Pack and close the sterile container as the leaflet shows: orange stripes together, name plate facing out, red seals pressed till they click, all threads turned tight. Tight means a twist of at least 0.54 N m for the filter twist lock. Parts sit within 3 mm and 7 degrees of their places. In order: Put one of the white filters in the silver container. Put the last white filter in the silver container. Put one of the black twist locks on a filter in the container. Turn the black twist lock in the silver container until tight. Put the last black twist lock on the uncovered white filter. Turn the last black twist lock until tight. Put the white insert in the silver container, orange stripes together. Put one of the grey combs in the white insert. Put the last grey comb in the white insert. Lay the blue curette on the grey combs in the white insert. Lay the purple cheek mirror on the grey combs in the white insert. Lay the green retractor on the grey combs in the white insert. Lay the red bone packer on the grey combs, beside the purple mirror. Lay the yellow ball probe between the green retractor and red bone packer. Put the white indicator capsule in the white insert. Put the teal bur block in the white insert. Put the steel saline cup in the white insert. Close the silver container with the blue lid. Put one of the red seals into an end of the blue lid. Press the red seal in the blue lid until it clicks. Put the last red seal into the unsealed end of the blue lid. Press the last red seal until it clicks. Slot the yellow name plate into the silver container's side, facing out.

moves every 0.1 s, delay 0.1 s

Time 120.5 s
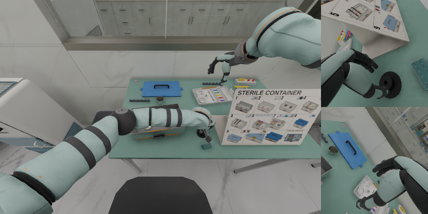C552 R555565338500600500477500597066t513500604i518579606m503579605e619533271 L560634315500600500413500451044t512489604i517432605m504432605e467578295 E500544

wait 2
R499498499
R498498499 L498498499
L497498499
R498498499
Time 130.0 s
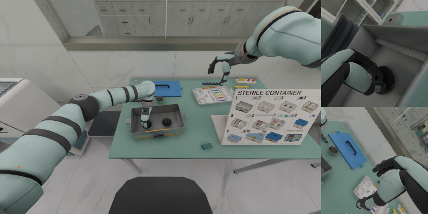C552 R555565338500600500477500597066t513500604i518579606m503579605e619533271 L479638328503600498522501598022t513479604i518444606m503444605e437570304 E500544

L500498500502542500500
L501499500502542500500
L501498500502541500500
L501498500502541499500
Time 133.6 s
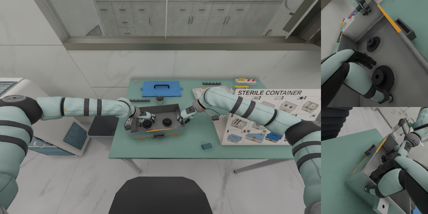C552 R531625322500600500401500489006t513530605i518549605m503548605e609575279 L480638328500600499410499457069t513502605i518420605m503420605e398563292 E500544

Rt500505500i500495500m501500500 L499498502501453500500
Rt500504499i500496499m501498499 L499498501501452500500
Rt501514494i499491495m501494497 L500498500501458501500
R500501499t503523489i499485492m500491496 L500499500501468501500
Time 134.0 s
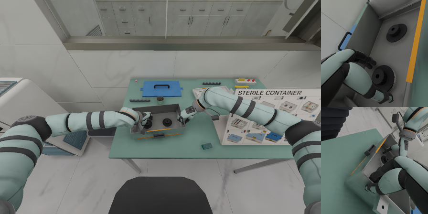C552 R531625322500600500401500489001t513532605i518545606m504546606e609575280 L480638329501600499458500409069t513502605i518420605m503420605e399580287 E500544

R500501499t503525487i499483491m500490495 L500499499501480501500
R500501499t503525487i500483492 L499499498500491501500
R500501500 L499499499
L500499500500500500500
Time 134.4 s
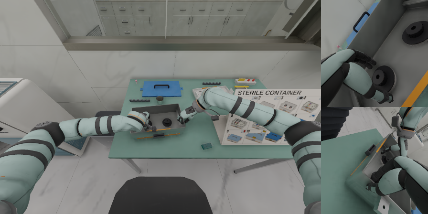C552 R531626322500600500401500489000t512534604i516545605m503545605e609576280 L480638329500600500490500401069t513502605i518420605m504420605e404586287 E500544

R500501499
hold
hold
L501501499
L501503499
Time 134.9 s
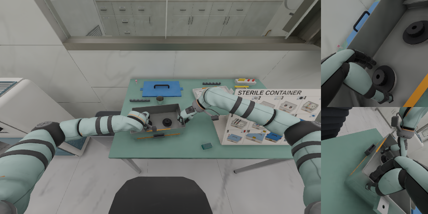C552 R531626322500600500401500489000t513534604i519544605m503545605e609576280 L480638329500600500490500401069t513502605i518420605m504420605e405586287 E500544

L501504499
L501504500
hold
L500500499
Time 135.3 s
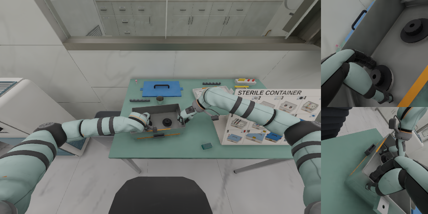C552 R531626322500600500401500489000t513534604i519544605m503545605e609576280 L480641329500600500490500401069t513502605i518420605m504420605e405587287 E500544

Lt500497500i500503500m500503500
Lt500495500i500505500m500505500
Li500505500m500505500
Lt500496500i500505500m500505500
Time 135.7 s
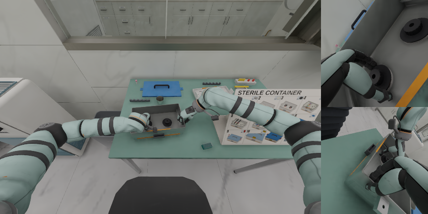C552 R531626322500600500401500489000t513534604i519544605m503545605e609576280 L480641329500600500490500401062t513498605i518424605m504424605e406588287 E500544

Lt500496500i500505500m500505500
Lt500496500i500505500m500505500
Lt500501500i500505500m500505500
Li500501500m500505500
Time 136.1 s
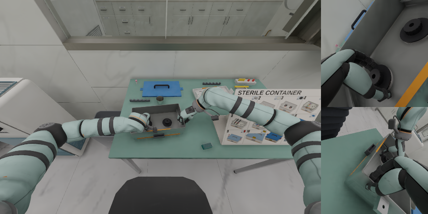C552 R531626322500600500401500489000t513534604i519544605m503545605e609576280 L480641329500600500490500401054t513496605i518429605m504430605e406588287 E500544

Lt500498500m499500500
Lt501482499i499509499m500503499
Lt502467495i499519497m500508498
Lt503459490i499526495m501513497
hold
Lt503460489i499527494m501515497
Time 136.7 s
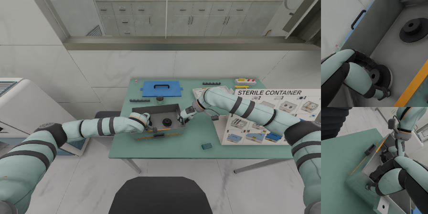C552 R531626322500600501401500489000t513534604i519544605m503545605e609576280 L480641329500600500490500401049t513493605i518431605m503431605e406588287 E500544

hold
Lt502460488
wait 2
L499498500500511500500
L500498500500523500500e486482502
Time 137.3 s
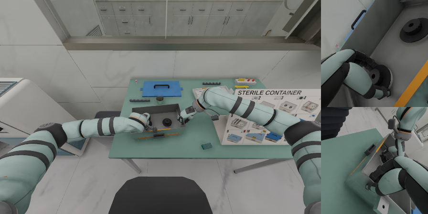C552 R531626322500600501401500489000t513534604i519544605m503545605e609576280 L480641329500600500490500401049t513493605i519432605m504431605e406588287 E500544

L500498499500527500500
L500498499500528500500
L500498499500528500500
L500498499500528500500
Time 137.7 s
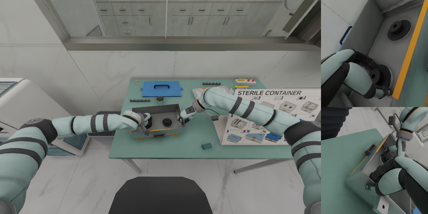C552 R531626322500600500401500489000t513534604i519544605m503545605e609576280 L481641329500600500454500411048t515493605i518432606m503431605e400580287 E500544

L500498499500528500500
L500498499500528499500
L500499499500528499500e503472513
L500499499500528500500t499460488
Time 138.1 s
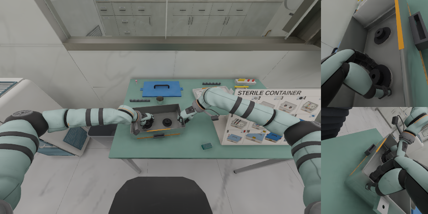C552 R531626322500600500401500489000t513534604i519544605m503545605e609576280 L481641329500600500422500437048t515493605i518432606m503431605e397572290 E500544

L499498499500527500500
L499498499500527500500
L500498500500527501500
L500498500500527501500
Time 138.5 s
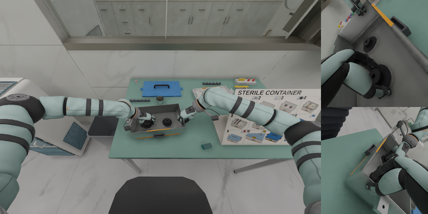C552 R531626322500600500401500489000t513534604i519544605m503545605e609575280 L480641328500600500404500474048t515492605i519432606m503431605e401560295 E500544

L500499499500528500500
L500498498500528499500t498461489m501515496
L500498498499528500500
L500498499500528500500
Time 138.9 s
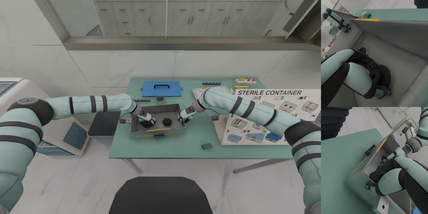C552 R531626322500600500401500489000t513534604i519544605m503545605e609575280 L480641328500600500401500515048t514492605i519432606m503431605e404567295 E500544

L500498499500527500500
L500498499500527501500
L501498499500527501500
L501498499500527500500
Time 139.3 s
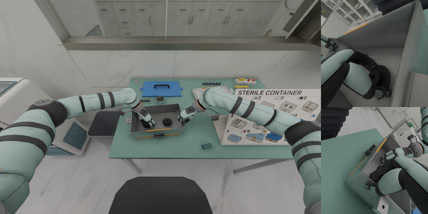C552 R531626322500600500401500489000t513534604i519544605m503545605e609575280 L480641328500600500416500554048t512492605i519432606m503431605e412570298 E500544

L501498499500527500500
L501498499501527501500e528498509
L501498499501528501500
L501498499500528501500
